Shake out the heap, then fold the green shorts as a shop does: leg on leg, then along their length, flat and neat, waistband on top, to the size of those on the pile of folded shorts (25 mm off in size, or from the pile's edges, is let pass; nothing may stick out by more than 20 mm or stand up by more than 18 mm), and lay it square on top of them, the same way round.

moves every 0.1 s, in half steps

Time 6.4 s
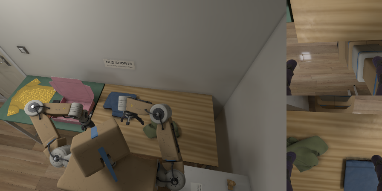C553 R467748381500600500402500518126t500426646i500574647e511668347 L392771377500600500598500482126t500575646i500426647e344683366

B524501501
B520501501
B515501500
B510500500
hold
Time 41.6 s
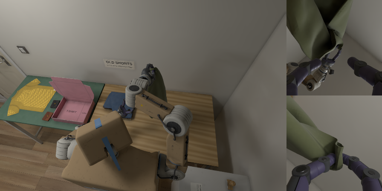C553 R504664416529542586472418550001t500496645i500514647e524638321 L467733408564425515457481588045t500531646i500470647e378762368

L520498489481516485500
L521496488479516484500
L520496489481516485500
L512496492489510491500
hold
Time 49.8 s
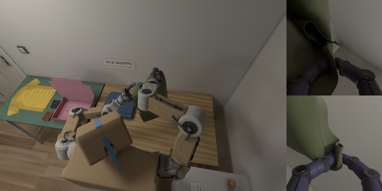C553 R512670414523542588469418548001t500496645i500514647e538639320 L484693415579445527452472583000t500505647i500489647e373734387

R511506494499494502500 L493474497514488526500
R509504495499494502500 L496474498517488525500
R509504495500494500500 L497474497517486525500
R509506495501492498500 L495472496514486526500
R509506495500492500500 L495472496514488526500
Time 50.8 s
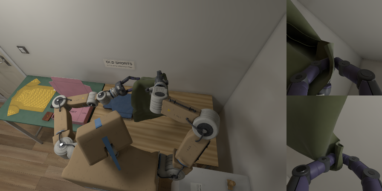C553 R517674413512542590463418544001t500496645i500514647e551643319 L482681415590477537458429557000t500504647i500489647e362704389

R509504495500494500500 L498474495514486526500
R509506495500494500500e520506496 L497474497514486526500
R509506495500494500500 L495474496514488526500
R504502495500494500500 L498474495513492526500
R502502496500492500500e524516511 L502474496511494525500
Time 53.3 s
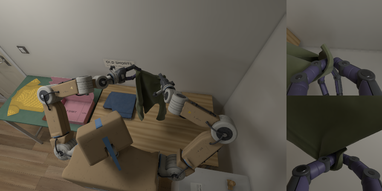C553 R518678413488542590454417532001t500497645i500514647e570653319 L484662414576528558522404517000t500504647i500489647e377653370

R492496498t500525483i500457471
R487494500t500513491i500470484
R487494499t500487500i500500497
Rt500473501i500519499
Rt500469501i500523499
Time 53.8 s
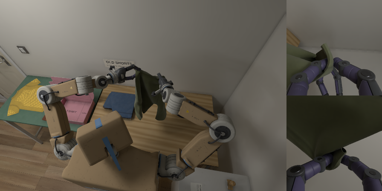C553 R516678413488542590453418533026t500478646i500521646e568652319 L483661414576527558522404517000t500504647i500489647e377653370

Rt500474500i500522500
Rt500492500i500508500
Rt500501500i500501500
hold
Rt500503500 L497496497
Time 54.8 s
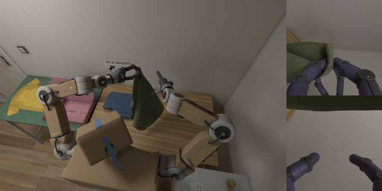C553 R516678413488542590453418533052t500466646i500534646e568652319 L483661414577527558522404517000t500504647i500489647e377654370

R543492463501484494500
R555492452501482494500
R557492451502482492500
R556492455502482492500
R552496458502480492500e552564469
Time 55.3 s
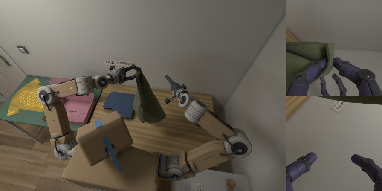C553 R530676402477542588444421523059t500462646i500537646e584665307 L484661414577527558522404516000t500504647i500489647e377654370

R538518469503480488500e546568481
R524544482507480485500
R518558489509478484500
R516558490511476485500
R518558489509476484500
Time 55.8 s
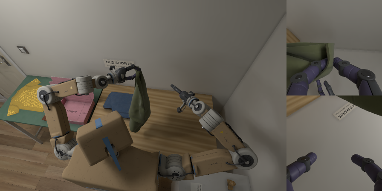C553 R538688397465539585431427505059t500462646i500537646e594684301 L484661414577527558522404517000t500504647i500489647e377654370

R518558489509478484500
R516556490511478485500
R516556490511478485500
R517556488509478484500
R518558489509476484500
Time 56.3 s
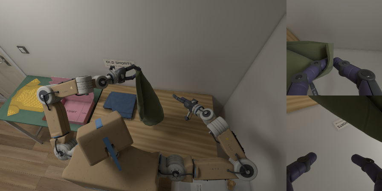C553 R544706394452538579422440481059t500462646i500537646e598701291 L484661414577527558522404517000t500504647i500489647e377654370

R518558489509478484500
R518558489511478485500
R517556488511478485500
R514556489511478485500
R506556492511478485500
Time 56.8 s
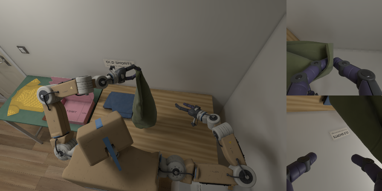C553 R548720392442537573421452461059t500462646i500537646e598707286 L484661414577527558522404517000t500504647i500489647e377654370

R496558494513478486500
R492558494515478487500
R490560493515478487500
R491560491515478487500
R492560494514480489500
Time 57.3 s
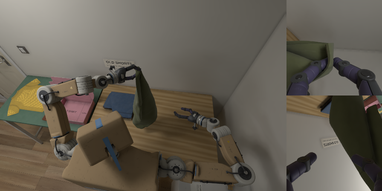C553 R547737391432536564427468440059t500462646i500537646e598708287 L484661414576527558522404517000t500504647i500489647e377654370

R492560494514480489500
R490560493515478487500
R490558493515478487500
R490558493514478489500
R491558491514480489500
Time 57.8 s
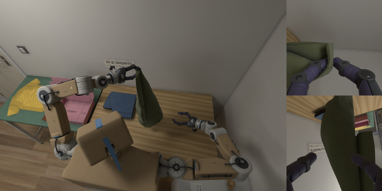C553 R545754389424536554438485423059t500462646i500537646e598708295 L484661414576527558522404517000t500504647i500489647e377654370

R491558491515480487500
R490558493515480487500
R491554496512480488500
R493532497508488493500
R497508497
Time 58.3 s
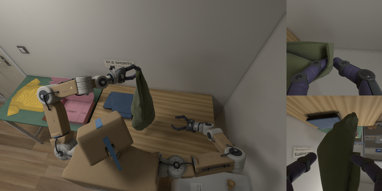C553 R543769388419538545452500412059t500462646i500537646e598710305 L484661414576527558522404517000t500504647i500489647e376654370

hold
hold
hold
hold
R496496500
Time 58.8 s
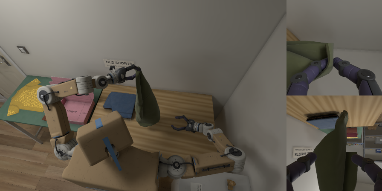C553 R544769388419538545452500413059t500462646i500537646e598710304 L484661414576527558522404517000t500504647i500489647e376654370

R495494502
hold
R496496498
hold
hold
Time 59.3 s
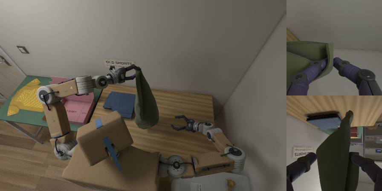C553 R543769388419538545452500413059t500462646i500537646e598710305 L484661414576527558522404517000t500504647i500489647e376654370

hold
hold
hold
hold
hold
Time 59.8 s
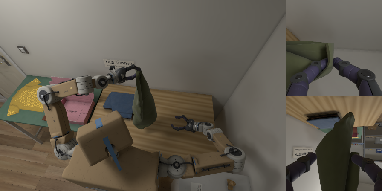C553 R543769388419538545451500413059t500462646i500537646e598710305 L484661414576527558522404517000t500504647i500489647e376654370

hold
hold
hold
hold
hold
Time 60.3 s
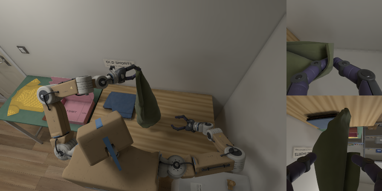C553 R543769388419538545451500413059t500462646i500537646e598710305 L484661414576527558522404517000t500504647i500489647e376654370

hold
hold
hold
hold
hold
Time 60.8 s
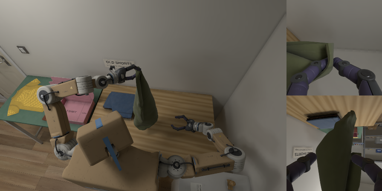C553 R543769388419538545451500413059t500462646i500537646e598710305 L484661414576527558522404517000t500504647i500489647e376654370

hold
hold
hold
hold
hold
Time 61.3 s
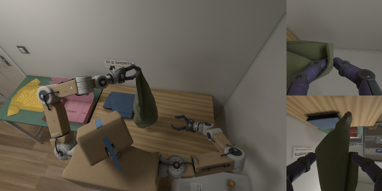C553 R543769388419538545451500413059t500462646i500537646e598710305 L484661414576527558522404517000t500504647i500489647e376654370

hold
hold
hold
hold
hold
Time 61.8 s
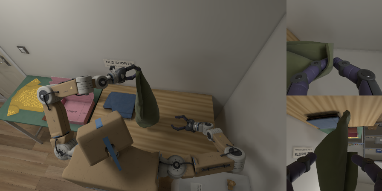C553 R543769388419538545451500413059t500462646i500537646e598710305 L484661414576527558522404517000t500504647i500489647e376654370

hold
hold
hold
hold
hold
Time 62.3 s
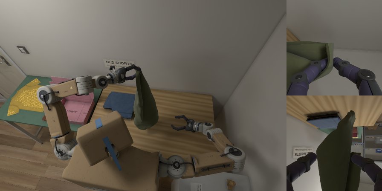C553 R543769388419538545451500413059t500462646i500537646e598710305 L484661414576527558522404517000t500504647i500489647e376654370

hold
hold
hold
hold
hold
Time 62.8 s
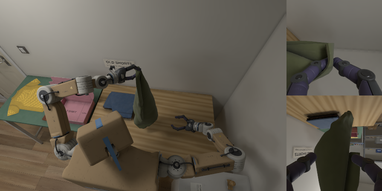C553 R543769388419538545451500413059t500462646i500537646e598710305 L484661414576527558522404517000t500504647i500489647e376654370

hold
hold
hold
hold
hold
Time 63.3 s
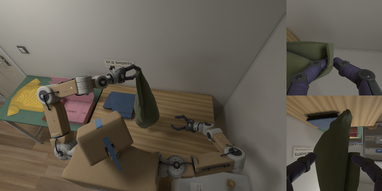C553 R543769388419538545451500413059t500462646i500537646e598710305 L484661414576527558522404517000t500504647i500489647e376654370

hold
hold
hold
hold
hold
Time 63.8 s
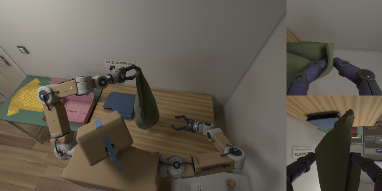C553 R543769388419538545451500413059t500462646i500537646e598710305 L484661414576527558522404517000t500504647i500489647e376654370

hold
hold
hold
hold
hold
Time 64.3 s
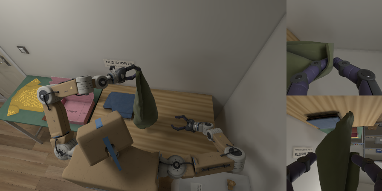C553 R543769388419538545451500413059t500462646i500537646e598710305 L484661414576527558522404517000t500504647i500489647e376654370

hold
hold
hold
hold
hold
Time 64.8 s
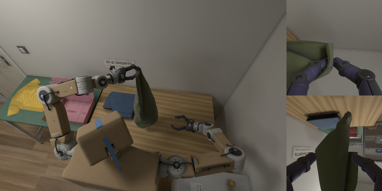C553 R543769388419538545451500413059t500462646i500537646e598710305 L484661414576527558522404517000t500504647i500489647e376654370

hold
hold
hold
hold
hold
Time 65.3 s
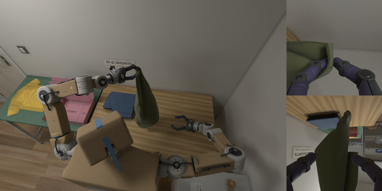C553 R543769388419538545451500413059t500462646i500537646e598710305 L484661414576527558522404517000t500504647i500489647e376654370

hold
hold
hold
hold
hold
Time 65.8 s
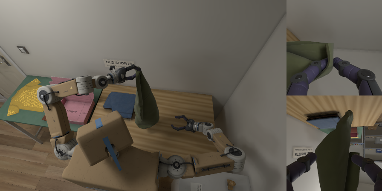C553 R543769388419538545451500413059t500462646i500537646e598710305 L484661414576527558522404517000t500504647i500489647e376654370

hold
hold
hold
hold
hold
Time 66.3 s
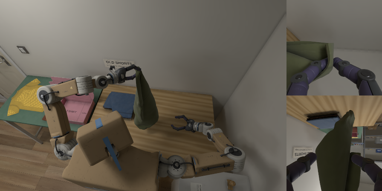C553 R543769388419538545451500413059t500462646i500537646e598710305 L484661414576527558522404517000t500504647i500489647e376654370

hold
hold
hold
hold
hold
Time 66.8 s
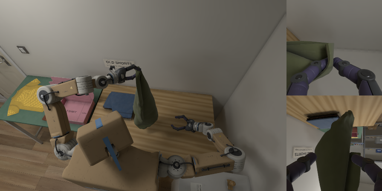C553 R543769388419538545451500413059t500462646i500537646e598710305 L484661414576527558522404517000t500504647i500489647e376654370

hold
hold
hold
hold
hold
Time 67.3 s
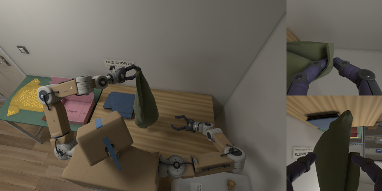C553 R543769388419538545451500413059t500462646i500537646e598710305 L484661414576527558522404517000t500504647i500489647e376654370

hold
hold
hold
hold
hold
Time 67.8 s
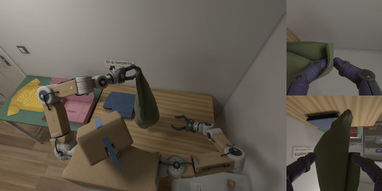C553 R543769388419538545451500413059t500462646i500537646e598710305 L484661414576527558522404517000t500504647i500489647e376654370

hold
hold
hold
hold
hold
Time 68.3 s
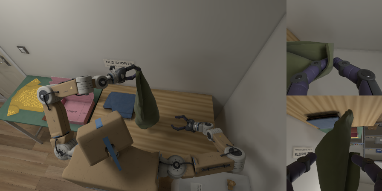C553 R543769388419538545451500413059t500462646i500537646e598710305 L484661414576527558522404517000t500504647i500489647e376654370

hold
hold
hold
hold
hold
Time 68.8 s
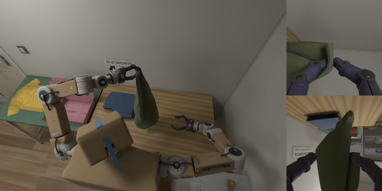C553 R543769388419538545451500413059t500462646i500537646e598710305 L484661414576527558522404517000t500504647i500489647e376654370

hold
hold
hold
hold
hold
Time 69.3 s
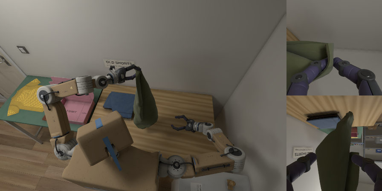C553 R543769388419538545451500413059t500462646i500537646e598710305 L484661414576527558522404517000t500504647i500489647e376654370

hold
hold
hold
hold
hold
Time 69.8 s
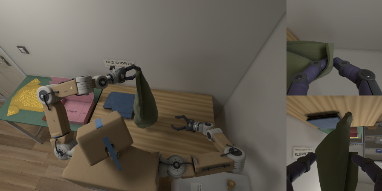C553 R543769388419538545451500413059t500462646i500537646e598710305 L484661414576527558522404517000t500504647i500489647e376654370

hold
hold
hold
hold
hold
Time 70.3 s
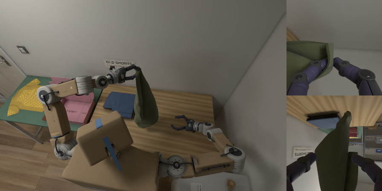C553 R543769388419538545451500413059t500462646i500537646e598710305 L484661414576527558522404517000t500504647i500489647e376654370

hold
hold
hold
hold
hold
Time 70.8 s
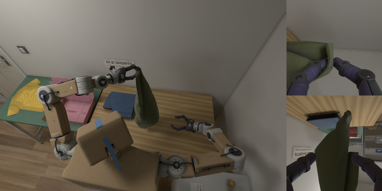C553 R543769388419538545451500413059t500462646i500537646e598710305 L484661414576527558522404517000t500504647i500489647e376654370

Rt500505500i500495500 L497496497502502501500
hold
R496498498500498500500t500505500 L495498496500504500500
R498498499t500501500i500499500 L494498493500508500500
R497498501500498500500t500509499i500488498 L493496490501510498500
